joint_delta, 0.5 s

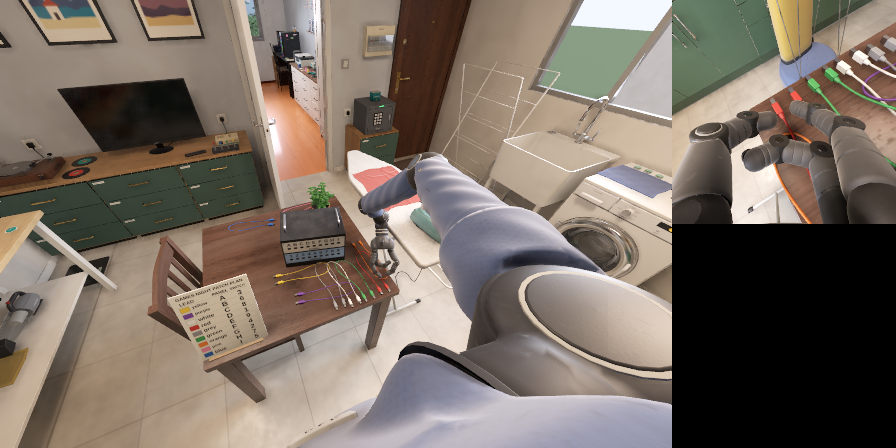R joints 74 42 -137 53 -77 54 46, 545 -583 804, -64 38 -67, 66 72 -23, 0, tips 0 -20 168, 15 17 179, -15 -25 119. Torso joints 912. Base. Camera 127 -54 1732, 61 -39 -69, -54 -84 0

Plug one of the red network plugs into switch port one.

R481501509491512498504500t500500500i500500500m500500500 B500500500
